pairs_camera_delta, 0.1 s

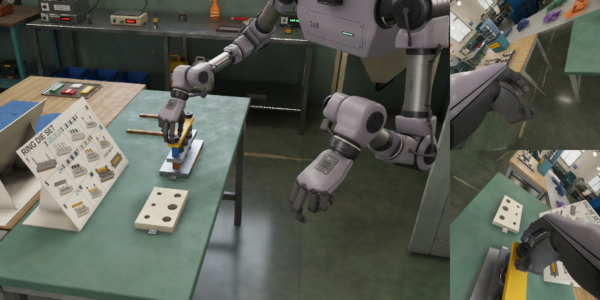R -178 -45 1564, -3 87 50, -43 44 -79, 40, tips 15 19 124, 23 74 125, 5 74 125, -11 40 66, -27 38 59. L 179 128 926, -1 88 48, 81 -27 51, 36, tips 15 -21 124, 23 -72 125, 5 -72 126, -11 -40 66, -27 -37 59. Base. Camera 869, 2 -88 -48

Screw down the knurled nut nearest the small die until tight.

R: position x=+0 y=+0 z=+1 rotation rx=+0.3 ry=-23.0 rz=-13.6 grip=-1 thumb thumb_x=+0 thumb_y=+0 thumb_z=+0 index index_x=+0 index_y=+0 index_z=+0 middle middle_x=+0 middle_y=+0 middle_z=+0 ring ring_x=+0 ring_y=+0 ring_z=+0 little little_x=+0 little_y=+1 little_z=+0 | L: position x=+0 y=+0 z=+0 grip=+1 thumb thumb_x=+0 thumb_y=+0 thumb_z=+0 index index_x=+0 index_y=+1 index_z=+0 middle middle_x=+0 middle_y=+0 middle_z=+0 ring ring_x=+0 ring_y=+0 ring_z=+0 little little_x=+0 little_y=+0 little_z=+0
